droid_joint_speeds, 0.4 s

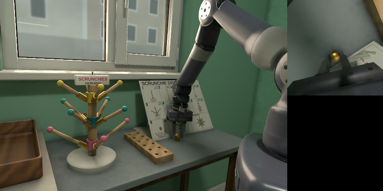R joints 41 65 77 0 38 9, 435 -330 27, 0 0 -100, 77 64 0, 31. Torso joints 528. Camera 178 499 357, 47 -87 -17, -87 -48 5

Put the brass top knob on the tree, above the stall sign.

[0.00, -0.06, 0.02, 0.00, 0.05, -0.02, 1.00, 0.000]
